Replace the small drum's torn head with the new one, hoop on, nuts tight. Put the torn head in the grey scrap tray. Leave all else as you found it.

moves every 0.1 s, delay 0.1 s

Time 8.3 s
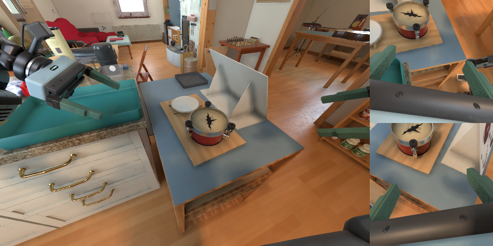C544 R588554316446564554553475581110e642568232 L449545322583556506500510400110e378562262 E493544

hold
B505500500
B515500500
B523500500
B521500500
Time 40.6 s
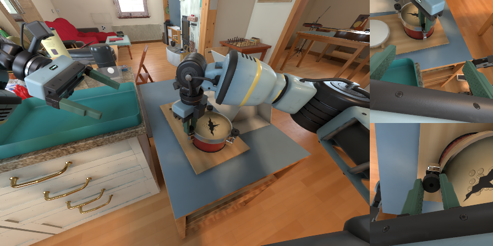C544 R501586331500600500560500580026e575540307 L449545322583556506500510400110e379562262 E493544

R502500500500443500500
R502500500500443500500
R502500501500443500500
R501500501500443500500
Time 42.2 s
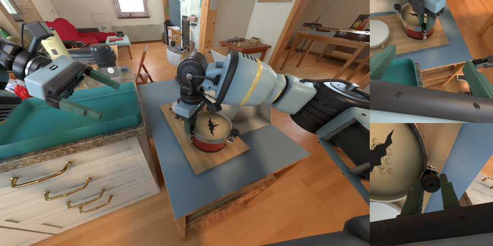C544 R502586331500600499450499414026e575541307 L449545322583556506500510400110e378562262 E493544

R500499500501500500500
hold
hold
R499489498
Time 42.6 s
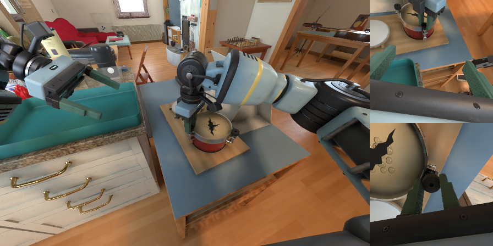C544 R502585331500600500450500413026e575541307 L449545322583556506500510400110e378562262 E493544

R498483494
R495499481500502500500
R494523468499504500500
R503536464499506500500e513516498
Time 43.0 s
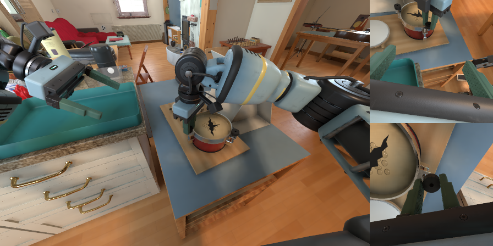C544 R500586323500600500447500415026e575541307 L449545322583556506500510400110e379562262 E493544

R513539466500506500500
R519538473500504500500
R518534482499503500500
R511525492
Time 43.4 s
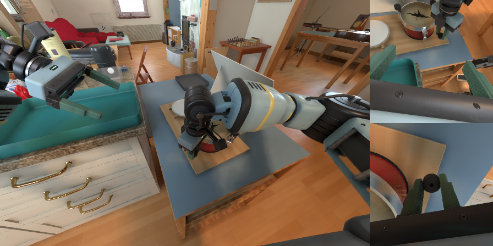C544 R506601312500600500442500419026e582547305 L449545322583556506500510400110e378562262 E493544

R503516498
R500507500
R500502500500500500517
hold
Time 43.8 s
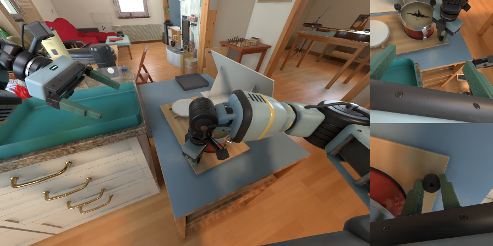C544 R508606311500600500441499419028e585552304 L449545322583556506500510400110e379562262 E493544

hold
hold
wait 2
R500486500
R500471500
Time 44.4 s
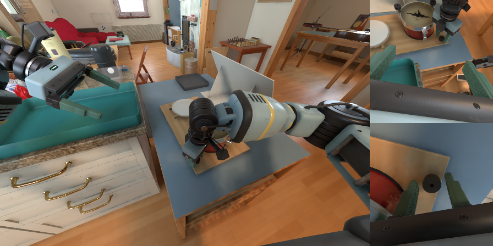C544 R508606311500600499441499419043e585552304 L449545322583556506500510400110e378562262 E493544

R500462502
R501461504500502500500
R502468508500512500500
R504477512500525499500
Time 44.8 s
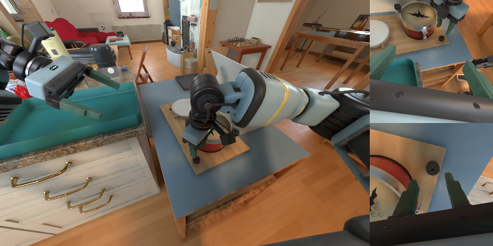C544 R508590312499600500438499422043e585544305 L449545322583556506500510400110e379562262 E493544

R504485512500538499500e500488500
R504491511500548500500e502491499
R504495511500551500500e502494499
R504496513500552500500
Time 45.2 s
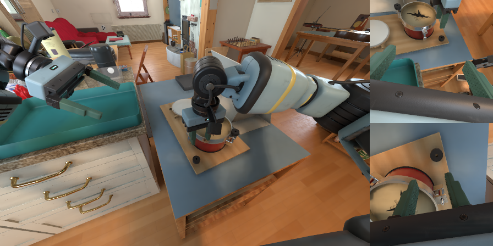C544 R510584318500600500404500472043e585540304 L449545322583556506500510400110e379563262 E493544

R504497514500552500500
R505498515500553500500
R505499516500552500500
R505499516500552500500
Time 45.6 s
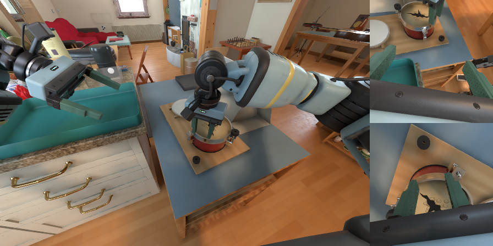C544 R512583324500600499413500550043e586538304 L449546322583556506500510400110e379562262 E493544

R505499516500552500500e502494499
R506499516500552500500e502494499
R506498516500552500500
R505499516500552500500
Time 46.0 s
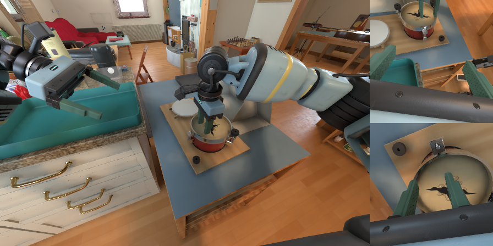C544 R514582331500600499475501597043e586537304 L449545322583556506500510400110e379562262 E493544

R505499516500552500500
R505499516500552500500
R505499516500551500500
R505499516500552500500
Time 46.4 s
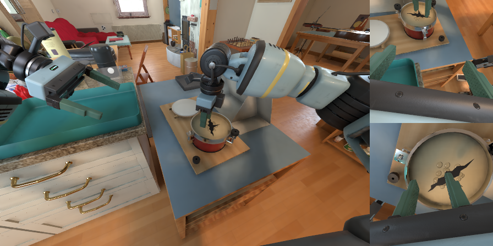C544 R517582339499600499561501580043e586536304 L449545322583556506500510400110e378562262 E493544

R505499516500552499500
R505499516500552499500e495494501
R505499516500551500500
R505498516500552500500
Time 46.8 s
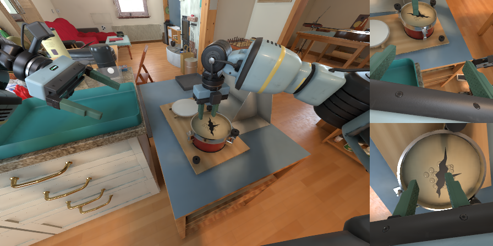C544 R518581346500600500598500522043e584535304 L449545322583556506500510400110e379562262 E493544

R505499516500552500500
R505499516500552500500
R505499516500552500500
R505499516500552500500
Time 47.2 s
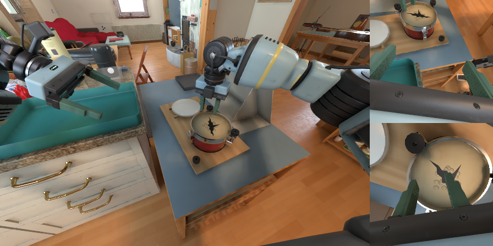C544 R521581353500600500584500445043e582534305 L449545322583556506500510400110e379562262 E493544

R505499517500552500500
R505499516500551500500
R505498516500551500500
R505498516500551500500
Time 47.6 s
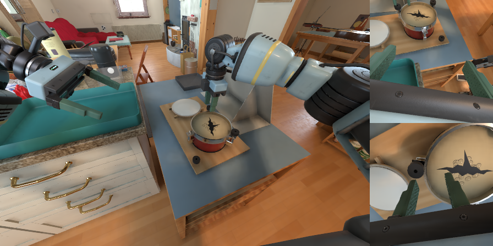C544 R523581360500600500519500402043e578534306 L449545322583556506500510400110e379562262 E493544

R504499514500545500500
R504499511500537500500
R503499507500523500500
R501500503500511500500
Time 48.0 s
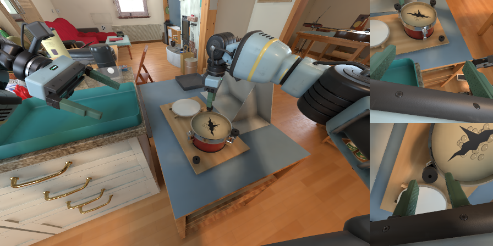C544 R525580366500600500458500409043e574533306 L449545322583556506500510400110e379562262 E493544

hold
hold
R500509500
R500518500e504505499
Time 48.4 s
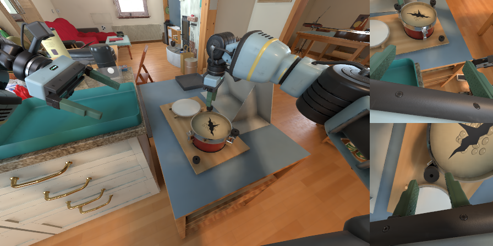C544 R525580366500600500452500412043e574533306 L449545322583556506500510400110e379562262 E493544

R501519500
R500514500
R500509500
R500503500500500500460
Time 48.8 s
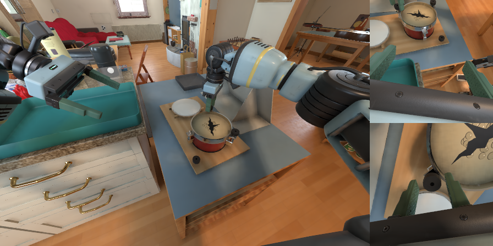C544 R525587366500600500453500412043e575536306 L449545322583556506500510400110e378562262 E493544

R500500500501500500460
R499499500500500500465
R500500501500500500500
R500500501500496500500
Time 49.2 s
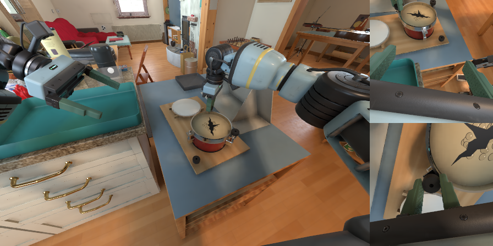C544 R525588366500600500453500412027e575536307 L449545322583556506500510400110e378562262 E493544

R500500501500476500500
R500500501501454500500
R500500500501444500500
R500500500501443500500
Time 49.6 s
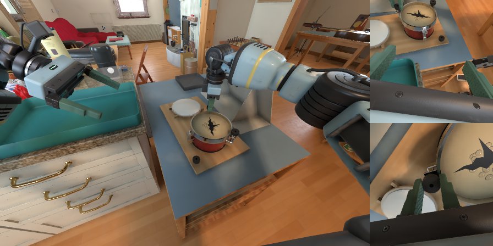C544 R525588366500600500498500400027e575536306 L449545322583556506500510400110e379562262 E493544

R500499500501443500500
R500499500501442500500
R500499500501443500500
R500499500501443500500
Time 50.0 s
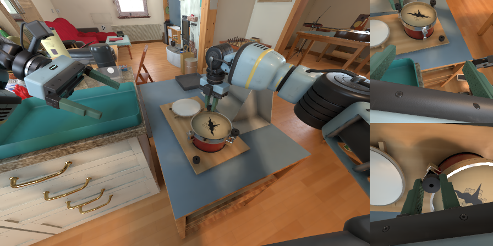C544 R525588366500600499576500435027e575537306 L449545322583556506500510400110e379562262 E493544

R500499500501443501500
R499499500501443501500
R499500500501443501500
R500499500501442501500
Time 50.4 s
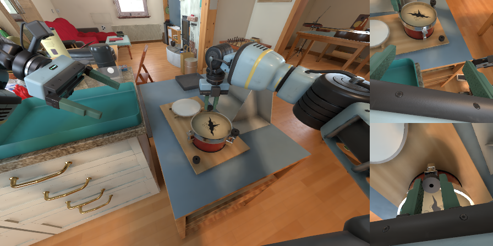C544 R525588366500600499599500516027e574537307 L449545322583556506500510400110e379562262 E493544

R500499500501442501500
R500499500500443501500e501496499
R500499500500443500500
R500499500500443500500
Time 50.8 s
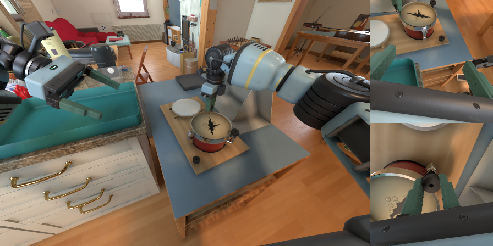C544 R525588366500600500551500586027e574537307 L449545322583556506500510400110e379562262 E493544

R500499500500443500500
R500499500500443500500
R500499500500443500500
R500499500500443500500
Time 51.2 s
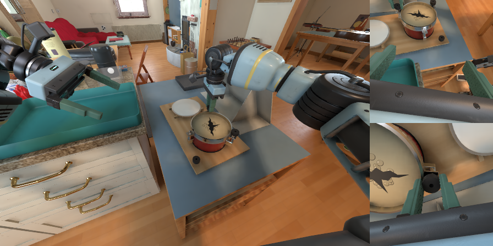C544 R525588366500600499456501590027e574538307 L449545322583556506500510400110e378562262 E493544

R500499500501442500500
R500499500501443500500
R500499501501443500500
R500499501501443500500
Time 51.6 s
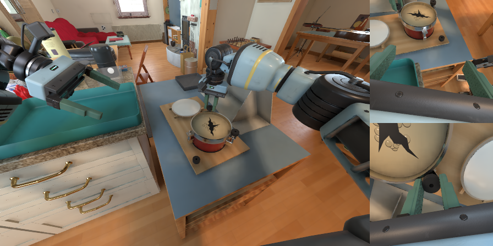C544 R525588366501600500406501534027e574538307 L449545322583556506500510400110e378562262 E493544

R500499501501443500500
R500499501501446500510
R500499501500467500500
R500500500500489500500
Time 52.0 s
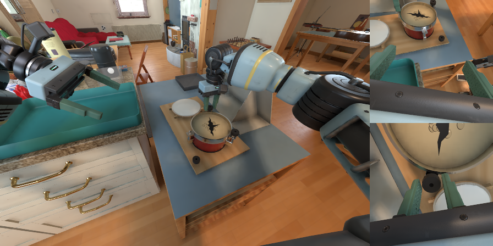C544 R525588366501600500410501456037e574538307 L449545322583556506500510400110e378562262 E493544

hold
hold
R500500500500500500500
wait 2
R500500500500524501500
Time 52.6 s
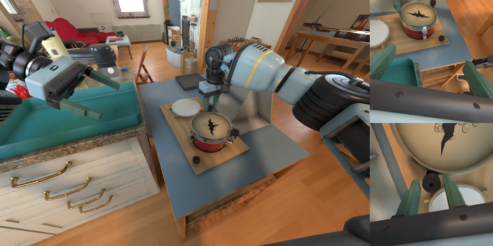C544 R525588366501600500412501453037e575538307 L449545322583556506500510400110e378562262 E493544

R500500500500549501500
R500500500499557501500
R500500500499557500500
R500500500500557500500e499496501
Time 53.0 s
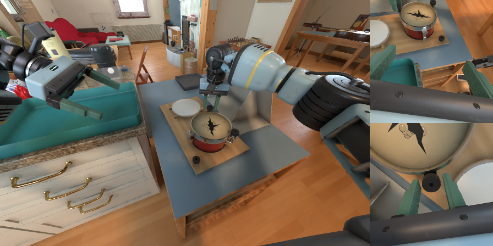C544 R525588366500600500405500531037e575538307 L449545322583556506500510400110e378562262 E493544

R500500500500557500500
R500500500500557500500
R500501500500557500500
R500500500500556500500
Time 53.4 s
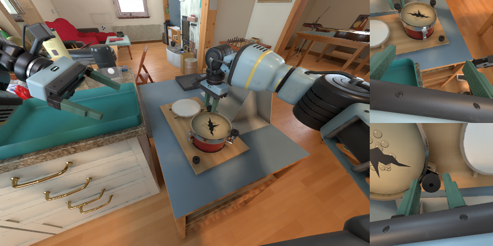C544 R525588366500600500462500593037e575538307 L449546322583556506500510400110e378563262 E493544

R500500500500557501500
R500500500500557501500
R500500500499558500500
R500500500499557500500
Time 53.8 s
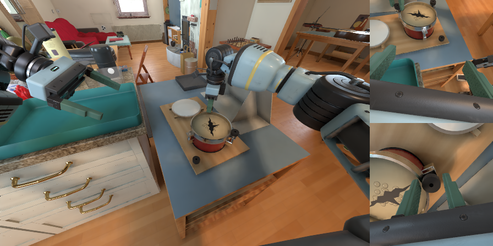C544 R525588366500600500537500593037e575538307 L449546322583556506500510400110e378563262 E493544

R500500500500557500500
R500500500500557500500
R500500500500557500500
R500500500500557500500e499496501
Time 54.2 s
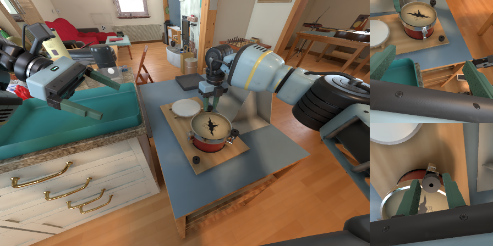C544 R525588366500600500595500531037e575538307 L449546322583556506500510400110e378563262 E493544

R500500500499557500500
R500499500499557500500
R500500500500557500500
R500500500500557500500
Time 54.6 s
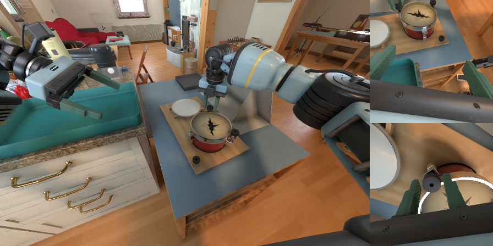C544 R525588366500600500584500446037e574537307 L449545322583556506500510400110e378562262 E493544

R500500500500557500500
R500500499499558500500
R500500499499557500500
R500500500500557500500
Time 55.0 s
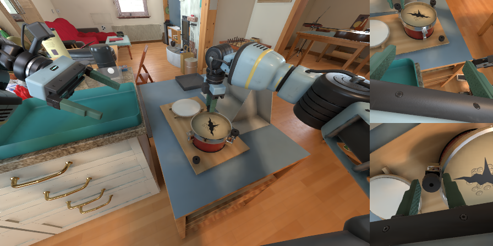C544 R525588366500600499513499401037e574537307 L449545322583556506500510400110e378562262 E493544

R500500500500554500463
R500500500500533500500
hold
hold
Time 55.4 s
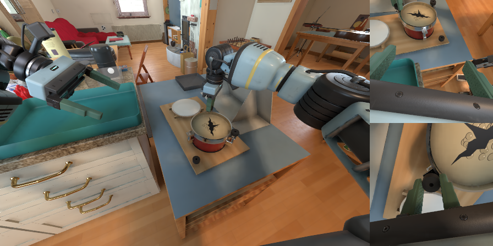C544 R525588366500600500452500412027e575537307 L449546322583556506500510400110e378562262 E493544

R500500500500496500500
R500500500500476500500
R500500500500454500500
R500500500500444500500
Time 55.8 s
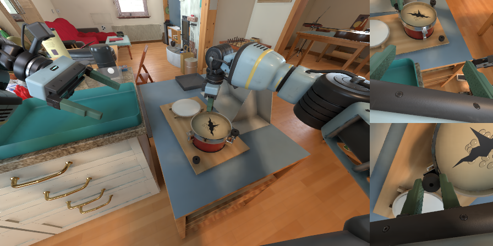C544 R525588366500600500476500403027e575537307 L449546322583556506500510400110e378562262 E493544

R500500500500443500500
R500500500500443500500
R500500500501443500500
R500500500501443500500e500497501
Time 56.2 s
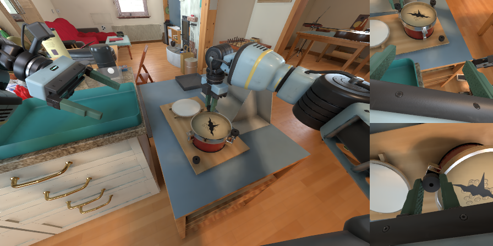C544 R525588366500600499568499426027e574538307 L449546322583556506500510400110e379562262 E493544

R500500500501442500500
R500500500501442500500
R500500500501443500500
R500500500500443500500
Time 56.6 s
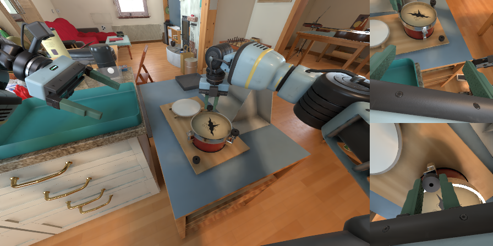C544 R525588366501600500600499494027e574537307 L449545322583556506500510400110e378562262 E493544

R500500500500442500500
R500500500500443500500
R500500500501443500500
R500500500501442500500
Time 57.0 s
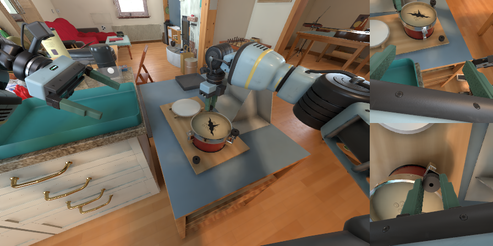C544 R525588366500600500569500573027e574537307 L449545322583556506500510400110e378562262 E493544

R500500500500443500500
R500500500501443500500
R500500500501442500500
R500500500501443500500
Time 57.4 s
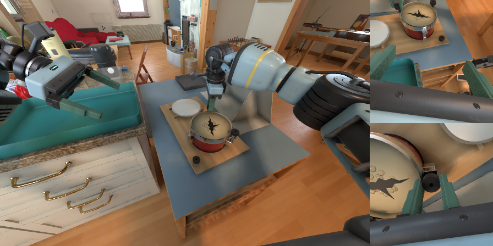C544 R525587366500600500488500599027e575538307 L449545322583556506500510400110e379562262 E493544

R500500500501443500500
R500500500501443500500
R500500500501442500500e501497500
R500500500501442500500
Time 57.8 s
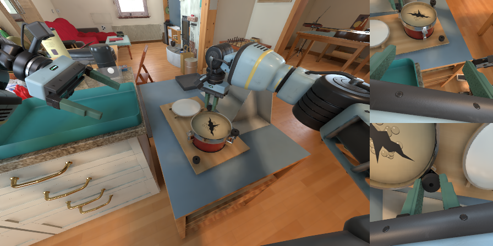C544 R525587366500600500416500554027e575538307 L449545322583556506500510400110e379562262 E493544

R500500500501443500500
R500500500500443500500
R500500500500447500510
R500500500500467500500
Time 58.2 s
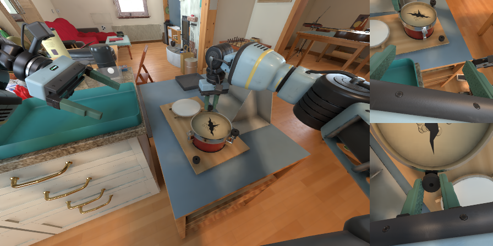C544 R525587366500600500404500470027e575538307 L449545322583556506500510400110e379562262 E493544

hold
hold
hold
hold
R500500500500524500500
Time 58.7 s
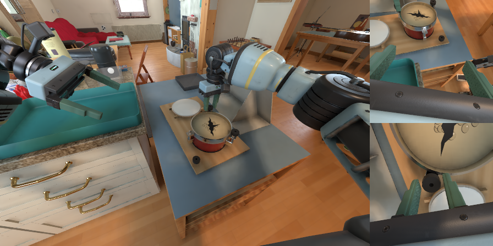C544 R525588366500600500412500453037e575538307 L449545322583556506500510400110e378562262 E493544

R500500500500548500500
R500500500500557501500
R500500500500558501500
R500500500499557500500
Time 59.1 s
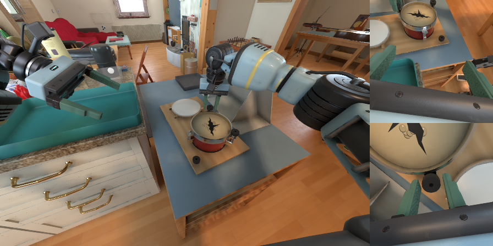C544 R525588366500600500402500520037e575538307 L449545322583556506500510400110e379562262 E493544

R500500500499557500500
R500500500500557500500
R500500500500557500500e500495500
R500500500500557500500
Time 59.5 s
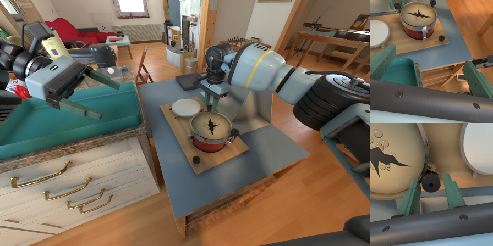C544 R525588366500600500453500588037e575538307 L449545322583556506500510400110e378562262 E493544

R500499500500557500500
R500500500500557501500
R500500500500558501500
R500501500499557500500
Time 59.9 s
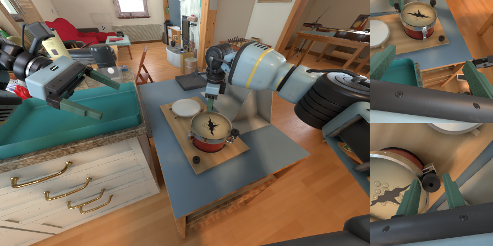C544 R525587366500600501538499593037e575537307 L449545322583556506500510400110e379562262 E493544

R500500500499557500500
R500500500500557500500
R500500500500557500500
R500500500500557500500
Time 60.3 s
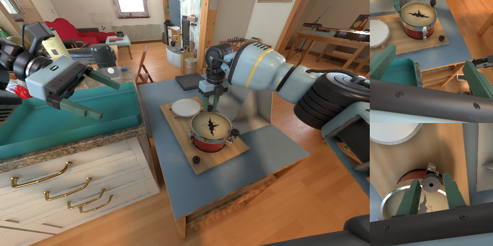C544 R525588366500600500598500520037e575537307 L449545322583556506500510400110e378562262 E493544

R500500500499557500500
R500500500499557500500
R500500500500557500500
R500500500500557500500
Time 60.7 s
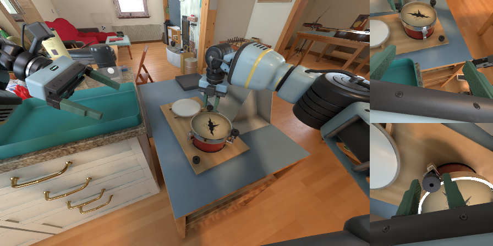C544 R525588366500600500584499446037e574537307 L449545322583556506500510400110e378562262 E493544

R500500500500557500500
R500500500500557500500
R500500500500557500500
R500500500499557501500e499497501
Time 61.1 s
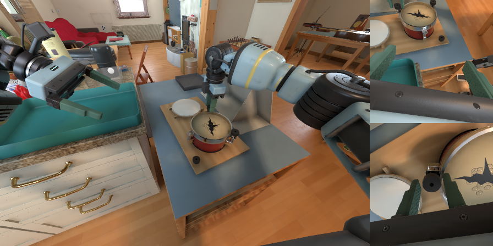C544 R525587366500600500513500401037e575537307 L449545322583556506500510400110e378562262 E493544

R500501499499554501463
R500500500500533500500
hold
hold
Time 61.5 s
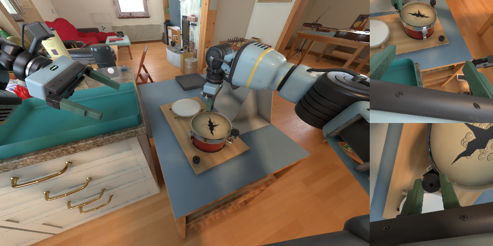C544 R525588366500600500453500412026e575537307 L449545322583556506500510400110e378562262 E493544

R500500500500496500500
R500500500500476500500
R500499500500454500500
R500499500501444500500
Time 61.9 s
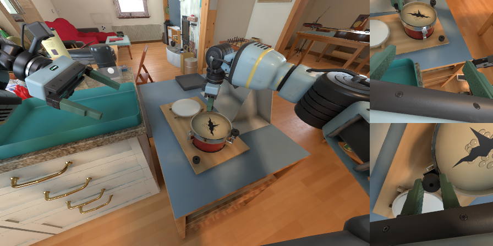C544 R525588366500600500476499403026e575537307 L449545322583556506500510400110e378562262 E493544

R500499500501443500500
R500499500501443500500
R500499500501443500500
R500499500501443500500
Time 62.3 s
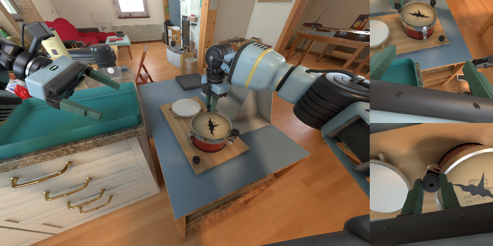C544 R525588366500600499559499420026e574537307 L449545322583556506500510400110e378562262 E493544

R500499500501443500500
R500499500501443500500
R500499500501443501500
R500499500501442501500
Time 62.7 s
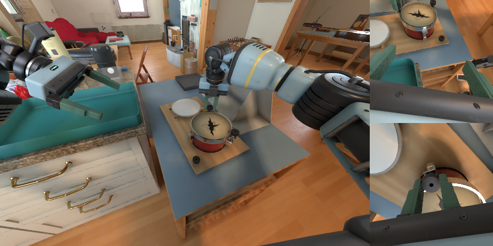C544 R525588366501600499600499494026e574537307 L449545322583556506500510400110e378562262 E493544

R500499500501442501500
R500499500501443501500
R500499500500443500500e501498499
R500499500500443500500
